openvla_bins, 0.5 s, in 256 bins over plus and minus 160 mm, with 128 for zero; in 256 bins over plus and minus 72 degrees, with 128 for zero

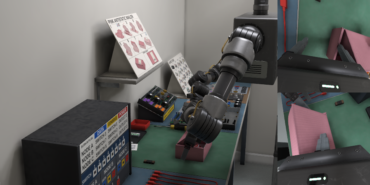R 252 172 1961, -31 89 -34, -91 -17 38, 0. L 219 264 1803, -21 79 57, 35 -49 80, 100. Base. Camera 814, -1 -96 -27

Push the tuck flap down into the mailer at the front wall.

128 128 128 128 128 128 0 170 102 118 152 121 132 69 128 128 128
